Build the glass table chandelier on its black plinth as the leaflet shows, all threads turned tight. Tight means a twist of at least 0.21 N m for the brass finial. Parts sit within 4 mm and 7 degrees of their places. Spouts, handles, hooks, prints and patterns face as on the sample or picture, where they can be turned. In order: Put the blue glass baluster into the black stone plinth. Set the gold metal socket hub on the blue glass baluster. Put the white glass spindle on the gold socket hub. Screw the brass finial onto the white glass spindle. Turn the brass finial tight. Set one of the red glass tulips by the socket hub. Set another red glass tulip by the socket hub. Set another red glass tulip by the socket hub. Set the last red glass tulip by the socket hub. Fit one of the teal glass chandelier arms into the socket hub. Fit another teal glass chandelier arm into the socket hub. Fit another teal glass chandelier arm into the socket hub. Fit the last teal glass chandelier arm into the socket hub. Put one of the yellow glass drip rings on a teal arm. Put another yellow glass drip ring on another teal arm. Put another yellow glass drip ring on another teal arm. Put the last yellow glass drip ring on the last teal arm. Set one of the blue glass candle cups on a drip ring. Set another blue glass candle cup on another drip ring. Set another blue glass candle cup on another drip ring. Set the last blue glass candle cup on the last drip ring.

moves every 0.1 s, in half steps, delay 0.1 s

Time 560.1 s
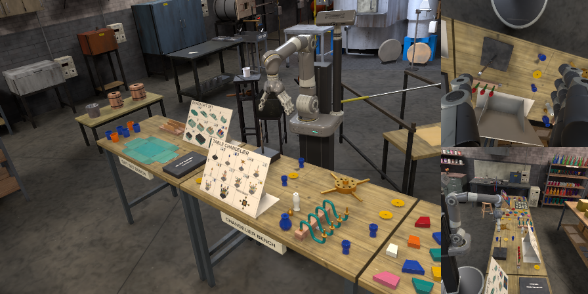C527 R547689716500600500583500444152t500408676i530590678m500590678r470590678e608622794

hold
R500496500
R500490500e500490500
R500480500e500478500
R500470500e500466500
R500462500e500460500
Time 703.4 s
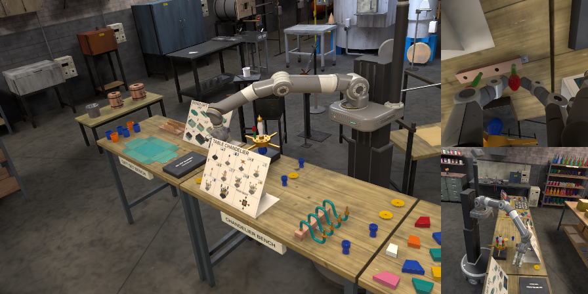C527 R467747713506599509455495589017t500478675i530622659m500519677r470619662e555645689

R500500500i500492506m500465482r500495504
Ri500492506r500495503
Ri500492505r500494504
Ri500492505
R500498500i500493504r500494503
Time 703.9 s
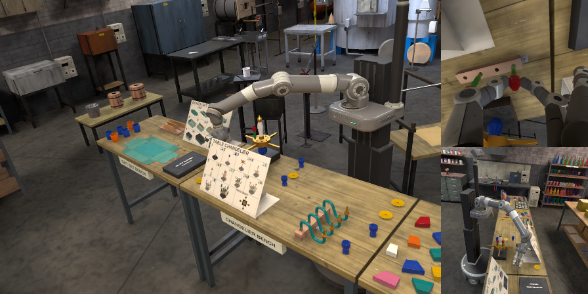C527 R467747713506599509455495589016t500479675i530610669m500519677r470609669e555645689

R500490500i500492504
R500478500
R500468500i500494503r500495503
R502462500i500494503r500494503
R506452500500498500500
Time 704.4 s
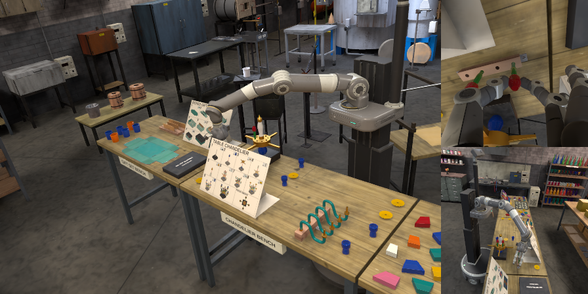C527 R467743713506599509456495589016t500479675i530599674m500519677r470602673e555643689

R516442499500492500500
R536432502498482500500r500497501
R558428503498470500500
R576432504498460500500
R586442502500456500500
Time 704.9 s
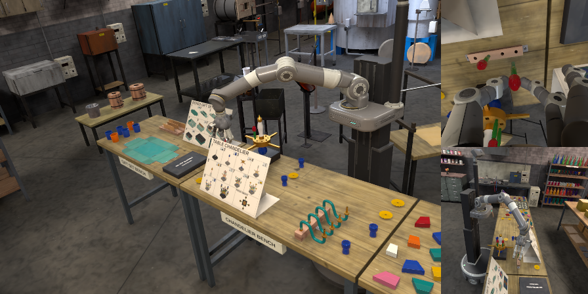C527 R475726713504600508443495582016t500479675i530595676m500519677r470595676e562623686

R594452503500452498500
R596456505500450498500
R596460505500450498500
R596462505502450498500
R592466505502452498500
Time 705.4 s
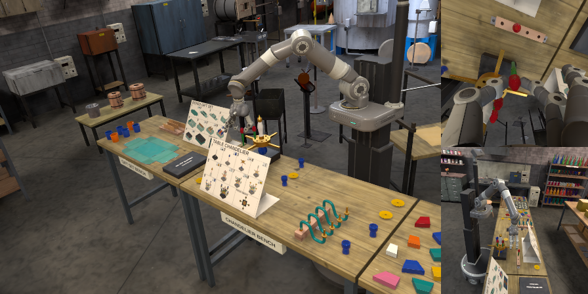C527 R503711715498600508410495544016t500479675i530595676m500519677r470595676e589589688

R586472506502456498500
R576482504502460498500
R560492503502468498500
R534506502500482498500
R512518501500494498500
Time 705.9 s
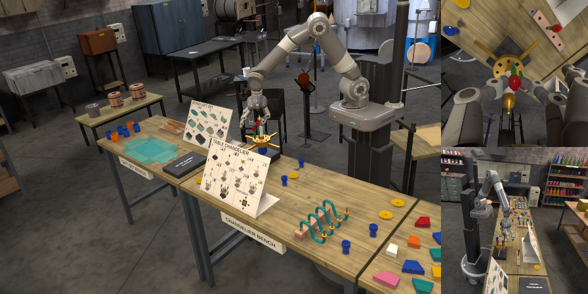C527 R523706716495599509401494509016t500479675i530595676m500519677r470595676e604579692

hold
hold
hold
R500500500
hold
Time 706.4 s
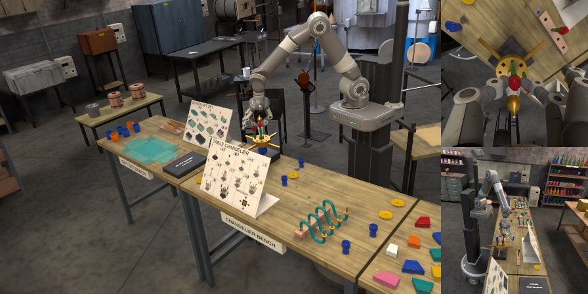C527 R524708716495599509400495506016t500479675i530595676m500519677r470595676e604579692

hold
hold
R500500500
hold
hold
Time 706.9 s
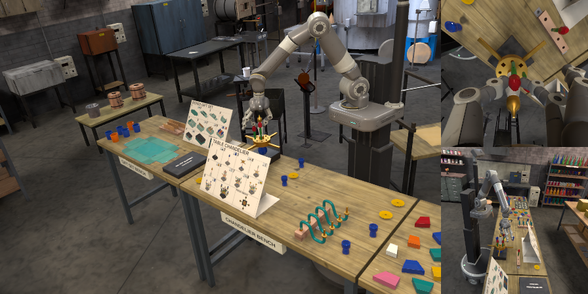C527 R524709716495600509400495507016t500479675i530595676m500519677r470595676e603579692

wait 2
R500502500
R502504500
R504506502
R502508502502500500500
R500510500
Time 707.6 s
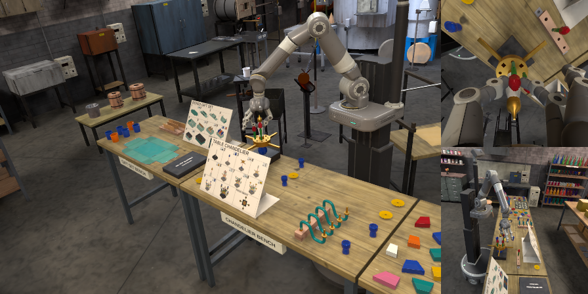C527 R524710716495600509400495507016t500479675i530595676m500519677r470595676e603579692

R500510500
R500510500
R502510500
R500510500
R500510500
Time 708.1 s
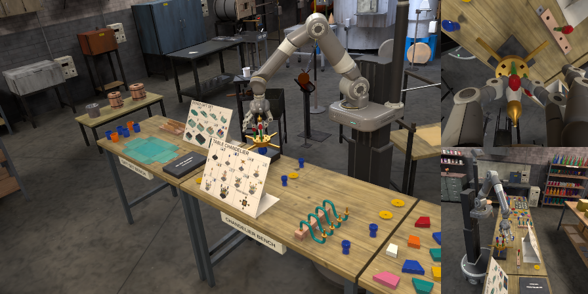C527 R524713716495599510400495507016t500479675i530595676m500519677r470595676e601580692

R500510500
R500510500
R500510500
R500510500
R500510500
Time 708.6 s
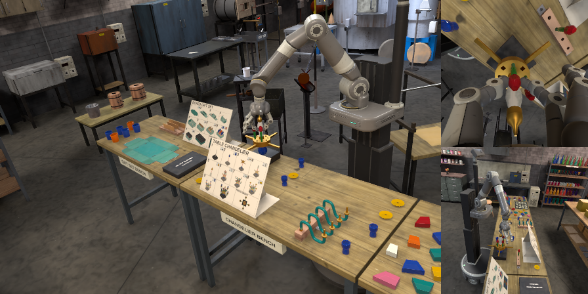C527 R524716716495599510400495507016t500479675i530595676m500519677r470595676e599582691

R500508500
R502506500
R502506500
R500506500
R500504500
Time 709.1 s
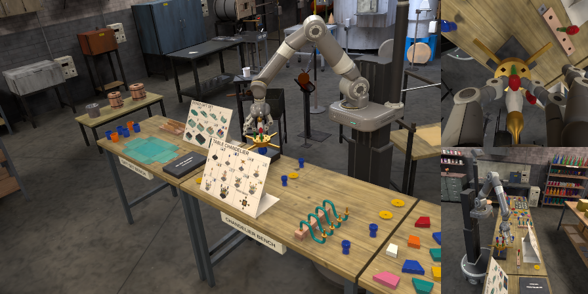C527 R524718716495599510400495507016t500479675i530595676m500519677r470595676e598582691

hold
R500500500
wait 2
Rm500466483
Rt500511496m500483493
R500498500t500499500m500499500
R500496500t500498500m500501500
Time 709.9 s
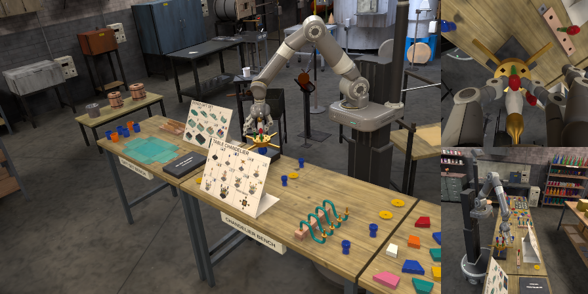C527 R524718716495599510400495507018t500478675i530595676m500520677r470595676e598582691

Rt500497500m500502500
R500496500t500497500m500503500
R500494500t500494500i500510495m500507500r500510495
R500488500i500517491r500517491
R502478500t500495500i500517490r500517490
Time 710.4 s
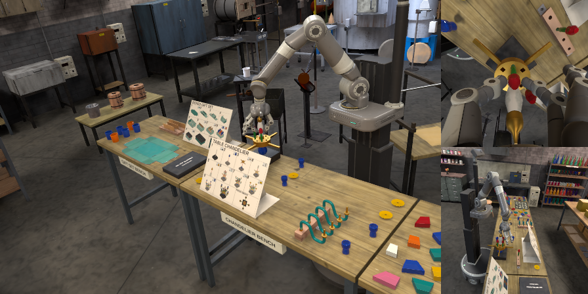C527 R524717716495599510400495506028t500473675i530600674m500525678r470599674e598582691

R502466500i500515490r500516489
R498454500i500512491r500514489
R490444498502498500500i500511491r500511492
R478442493504494500500t500499500m500502500r500507494
R449460484508488500500i500505496
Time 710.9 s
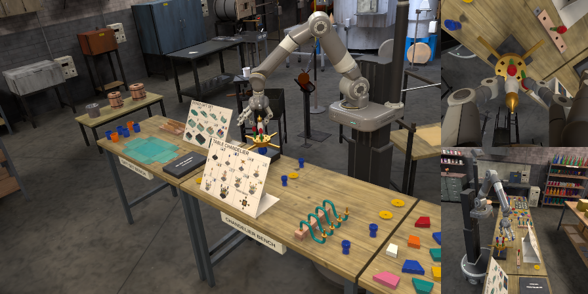C527 R523705716495599510400494505035t500469675i530621660m500528678r470623658e604579692

R419486478512482499500
R407518473514478499500r500505496
R410538470512480501500r500505496
R422550470510484504500
R434556467508486504500
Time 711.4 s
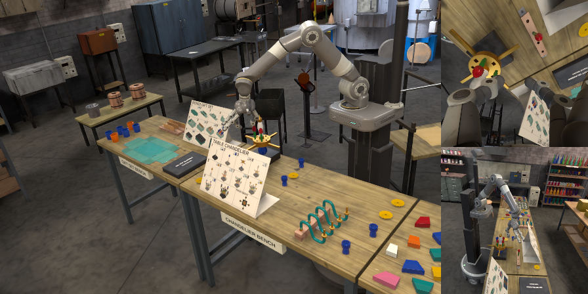C527 R499708708492598520401495486037t500469675i530625657m500530678r470624658e589590684

R446562467506490502500
R454566466506494502500
R464566466504496502500
R470564465500496502500
R474562469
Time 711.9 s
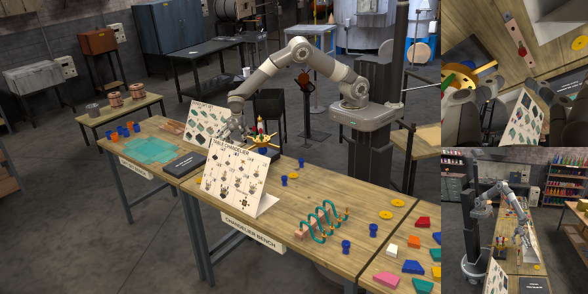C527 R488724700491597524402496480038t500469675i530625657m500530678r470625657e578602679

R481556475
R489544483
R496528492
R500512498
hold
